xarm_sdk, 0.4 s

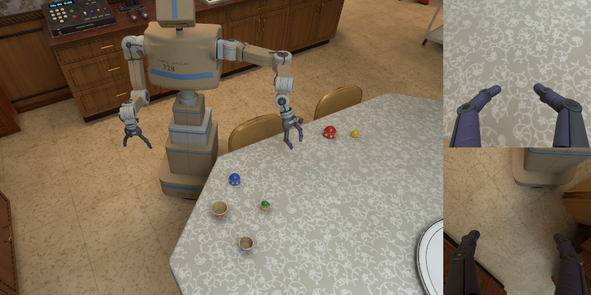R 432 -203 -3, 0 0 -100, 0 100 0, 126, tips 0 -74 146, 0 74 147. L 446 647 136, 31 39 -87, 78 -63 0, 57, tips 0 37 146, 0 -36 147. Base. Camera 1545 434 1191, -69 -10 -71, -13 99 -1
right.set_servo_cartesian([432.0, -202.6, -3.4, 179.9, -0.1, 180.0])
right.set_gripper_position(850)
right.move_thumb(0.0, -74.4, 146.1)
right.move_index(0.0, 73.7, 146.7)
left.set_servo_cartesian([446.5, 647.5, 136.1, -179.7, -30.1, 51.0])
left.set_gripper_position(383)
left.move_thumb(0.0, 37.1, 145.9)
left.move_index(0.0, -36.3, 146.7)
base.move(0.0, 0.0, 0.0)

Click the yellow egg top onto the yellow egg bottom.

right.set_servo_cartesian([432.1, -201.7, -3.7, 180.1, -0.1, 180.0])
right.move_index(0.0, 73.6, 146.8)
left.set_servo_cartesian([447.0, 648.6, 135.1, -179.8, -30.1, 51.0])
left.move_thumb(0.0, 36.7, 145.9)
left.move_index(0.0, -36.0, 146.7)
base.move(-42.1, 70.6, 1.8)
